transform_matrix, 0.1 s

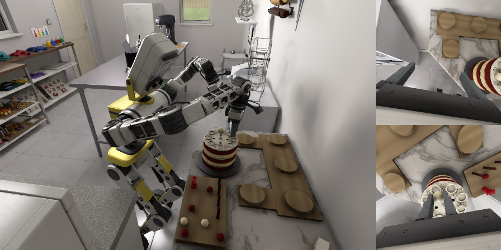R 488 8 187, 0 -1 -100, 0 -100 1, 23. L 373 261 198, 50 4 -87, 9 -100 0, 110. Base. Camera 602 -732 676, -35 77 -53, 91 41 0
right matrix: 1.000 0.002 -0.004 0.488 0.002 -1.000 -0.009 0.008 -0.004 0.009 -1.000 0.187; gripper: 0.023
left matrix: 0.863 0.089 0.498 0.373 0.077 -0.996 0.045 0.261 0.500 0.000 -0.866 0.198; gripper: 0.110
base: 0.000 0.000 0.000

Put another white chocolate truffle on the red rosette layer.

right matrix: 1.000 0.000 -0.001 0.490 0.000 -1.000 -0.004 0.016 -0.001 0.004 -1.000 0.165; gripper: 0.022
left matrix: 0.862 0.089 0.498 0.373 0.077 -0.996 0.045 0.261 0.500 0.000 -0.866 0.198
